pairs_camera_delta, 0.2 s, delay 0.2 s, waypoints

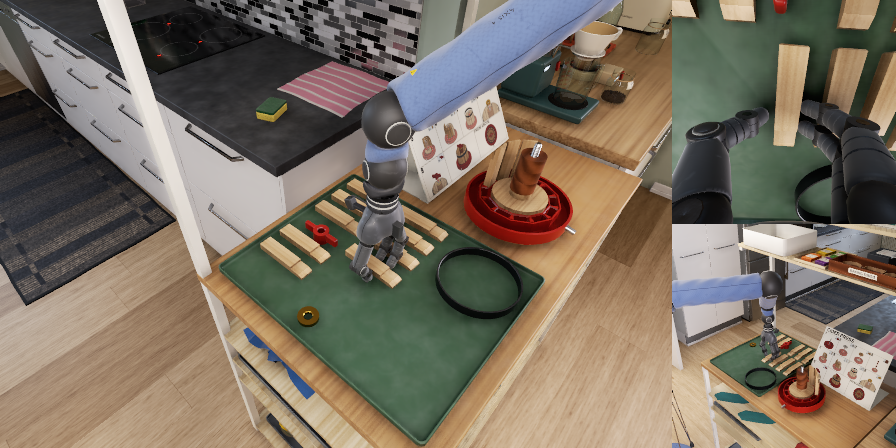R 89 90 927, 1 72 70, 69 -51 52, 40, tips 0 -32 177, 15 31 178, -15 31 178. Base. Camera 736, -1 -72 -69

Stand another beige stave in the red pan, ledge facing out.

position x=-4 y=+4 z=-2 rotation rx=+0.0 ry=+0.2 rz=+0.1 grip=-2 thumb thumb_x=+0 thumb_y=+2 thumb_z=+0 index index_x=+0 index_y=-2 index_z=+0 middle middle_x=+0 middle_y=-2 middle_z=+0
